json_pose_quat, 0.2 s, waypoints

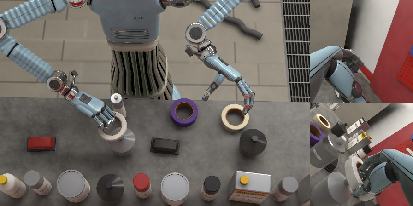R 415 -104 200, 30 4 -95, 36 92 15, 14, tips 16 73 127, 25 105 127, 7 102 127, -11 108 122, -28 102 106. L 472 344 546, 76 -25 -60, -34 -94 -5, 108, tips 16 -23 126, 25 -155 127, 7 -155 127, -11 -156 122, -28 -156 103. Camera 1024 172 1937, -37 -4 -93, -3 100 -3
{"right": {"position": [0.415, -0.104, 0.200], "rotation": [0.146, 0.192, 0.969, 0.049], "gripper": 0.014, "thumb": [0.016, 0.073, 0.127], "index": [0.025, 0.105, 0.127], "middle": [0.007, 0.102, 0.127], "ring": [-0.011, 0.108, 0.122], "little": [-0.028, 0.102, 0.106]}, "left": {"position": [0.472, 0.344, 0.546], "rotation": [0.057, 0.878, -0.166, 0.446], "gripper": 0.108, "thumb": [0.016, -0.023, 0.126], "index": [0.025, -0.155, 0.127], "middle": [0.007, -0.155, 0.127], "ring": [-0.011, -0.156, 0.122], "little": [-0.028, -0.156, 0.103]}}

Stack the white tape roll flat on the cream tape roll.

{"right": {"position": [0.425, -0.051, 0.205], "rotation": [0.149, 0.171, 0.972, 0.054], "gripper": 0.000, "thumb": [0.018, 0.091, 0.121], "index": [0.024, 0.092, 0.124], "middle": [0.006, 0.095, 0.125], "ring": [-0.011, 0.104, 0.121], "little": [-0.028, 0.103, 0.106]}, "left": {"rotation": [0.058, 0.878, -0.167, 0.446]}}
